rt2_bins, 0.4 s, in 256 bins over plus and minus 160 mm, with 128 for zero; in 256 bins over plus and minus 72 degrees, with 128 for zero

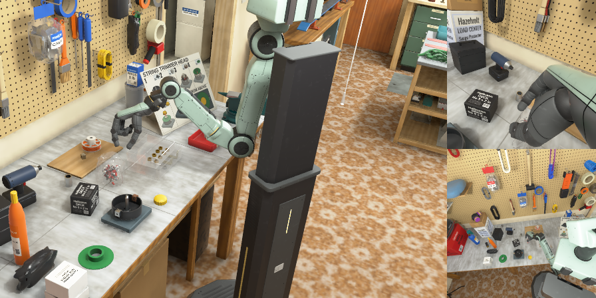R 282 431 205, -25 33 -91, 73 68 5, 13, tips 19 34 148, 21 79 150, 8 52 89, -13 49 79. Base. Camera -1136 1157 1128, 66 -56 -50, -60 -80 10

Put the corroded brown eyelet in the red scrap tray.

0 103 141 114 126 127 157 227 128 128 128 128 128 128 128 128 128 128 128 128 128 128 128
